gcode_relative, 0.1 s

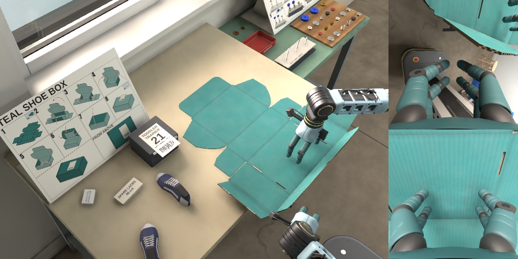R 428 -35 809, 0 0 -100, 0 -100 0, 90, tips 19 -53 131, 19 53 131, -19 53 131, -19 -52 131. L 275 180 797, 12 -64 -76, 14 -75 65, 12, tips 18 14 131, 19 -14 131, -19 -14 131, -19 14 131. Base. Camera 176 762 1866, 42 -45 -79, -73 -69 1

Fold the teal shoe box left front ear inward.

T1 G91 G1 X0.0 Y-0.1 Z-5.9 A0.0 B0.0 C0.0 S89.8
T2 G91 G1 X5.2 Y1.3 Z0.7 A0.0 B0.0 C0.0 S12.1
